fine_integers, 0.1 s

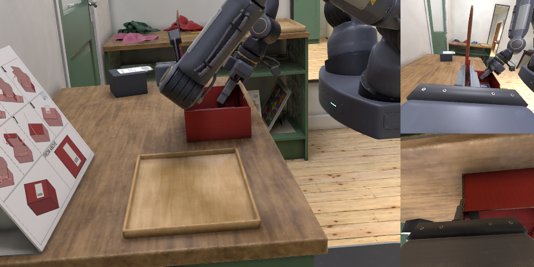R 443 -124 43, 57 -1 -82, 0 100 0, 9. L 545 72 181, -1 -100 1, -100 2 1, 8. Base. Camera 540 1277 407, -2 -95 -31, -100 4 -6
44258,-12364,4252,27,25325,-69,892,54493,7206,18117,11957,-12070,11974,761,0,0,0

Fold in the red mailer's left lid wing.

44248,-12365,4292,26,25335,-67,2191,54585,7145,18055,12074,-12045,12103,25,-3,15,3
